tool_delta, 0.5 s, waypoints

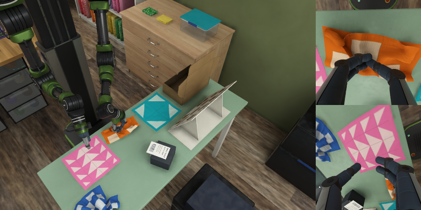R -342 1046 608, 7 99 -15, -41 17 90, 32, tips 0 -25 145, 12 24 147, -12 24 146. L -208 1180 792, -3 100 -2, 78 3 63, 0, tips 0 3 141, 12 -1 142, -12 -8 144. Base. Camera 1204, 2 77 64, 100 -2 0

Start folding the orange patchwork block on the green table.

R500501500500500500501t500500500i500500500m500500501 L500489429533499495500t500480488i500513493m500520491
